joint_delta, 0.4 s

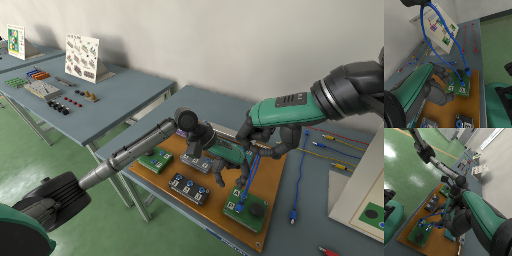R joints 81 49 -60 126 97 -71 -4, 356 -25 1084, 0 5 -100, 19 98 4, 0, tips 18 39 107, 19 52 108, 6 45 63, -10 43 56, -22 42 51. L joints 37 32 -40 113 75 -79 -15, 381 8 920, -24 -14 -96, -31 95 -6, 29, tips 15 -25 124, 24 -69 125, 7 -69 125, -10 -40 66, -22 -39 59. Torso joints 274. Base. Head 18 36. Camera 124 26 1336, 71 24 -66, 30 -95 -3

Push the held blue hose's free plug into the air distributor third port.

R526436445492351502706500t501508495i501494496m500500500r500500500l501500500 L474570570513503517574501t500501500i499500500m500500500r500500500l500500500 B500500500
